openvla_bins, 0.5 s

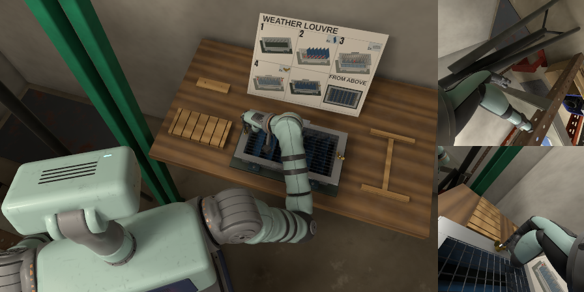R 90 -67 1173, -20 25 95, -74 -68 2, 0, tips 18 37 68, 15 35 103, 5 37 63. L -458 228 1290, -56 81 17, 49 49 -72, 81, tips 13 10 103, 18 -89 104, 3 -90 105. Base. Camera 1968, -5 -45 -89

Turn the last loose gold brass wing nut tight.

137 148 118 128 128 128 0 128 128 128 128 128 128 128 128 128 129 128 127 128 128 128 255 128 128 128 128 128 128 128 128 128 128 128 128
